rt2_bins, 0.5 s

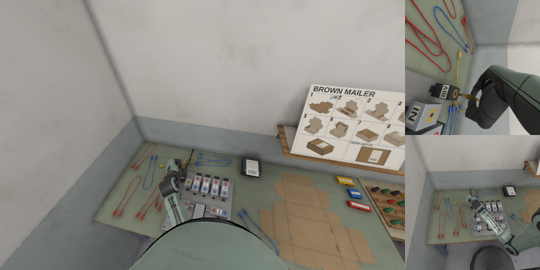R 563 182 123, 59 -46 -66, 61 79 0, 0, tips 22 41 129, 25 66 131, 8 54 75, -13 51 67. Base. Head 7 46. Camera 110 9 893, 69 8 -72, 11 -99 0

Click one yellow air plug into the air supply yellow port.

0 128 128 122 128 128 128 254 128 125 129 128 129 129 128 128 129 128 128 129 128 128 128 128 128
